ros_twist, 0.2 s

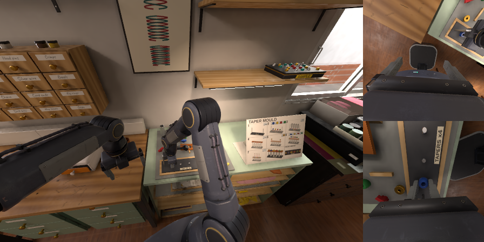R 449 -193 44, 0 0 -100, -96 27 0, 26. L 376 22 276, 0 0 -100, 0 -100 0, 110. Base. Camera 45 -41 739, 68 -37 -63, -48 -88 0

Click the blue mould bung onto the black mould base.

right_twist: {linear: {x: 0.000, y: 0.001, z: -0.016}, angular: {x: 0.00, y: 0.00, z: 0.00}}
right_gripper: {position: 0.015}
left_twist: {linear: {x: 0.000, y: 0.000, z: 0.000}, angular: {x: 0.00, y: 0.00, z: 0.00}}
left_gripper: {position: 0.110}
cmd_vel: {linear: {x: 0.000, y: 0.000}, angular: {z: 0.00}}
